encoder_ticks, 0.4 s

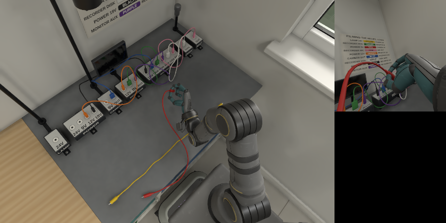R joints 25 38 3 136 -2 -96 56, 505 -140 938, 98 17 -14, 22 -80 55, 0, tips 14 30 90, 16 47 92, 6 38 52. Torso joints 492. Base. Camera 213 205 1655, 29 -34 -90, -70 -72 5
2331,2475,2084,3591,2028,959,2680,0,14,30,90,16,47,92,6,38,52,492,0,0,2048

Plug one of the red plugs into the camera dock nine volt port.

2263,2485,2305,3506,2408,1036,2669,0,18,51,75,20,25,74,6,38,52,492,0,0,2048
